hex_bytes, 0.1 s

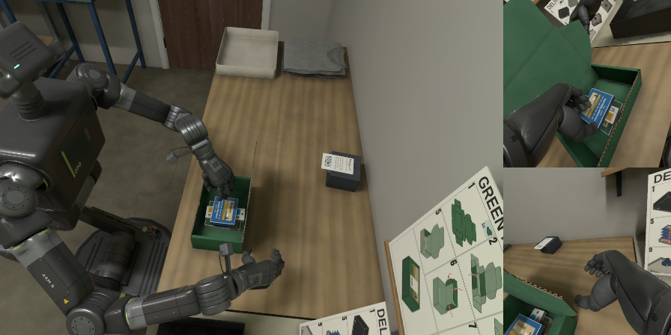R 65 882 397, 8 61 79, 99 1 -10, 54, tips 15 13 124, 21 81 125, 4 81 126, -13 82 122, -27 84 109. L -80 912 613, -4 100 -3, -76 -1 65, 32, tips 15 -23 124, 21 -70 125, 4 -70 125, -13 -71 122, -27 -73 109. Base. Camera 1822, 3 78 62, 100 -4 0

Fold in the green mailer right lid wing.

7FC8007FD80080080071680080080080080080080080080080080080080080080080E7CB81C7F97D8800A9A800800800800800800800800800800800800800800800800800800
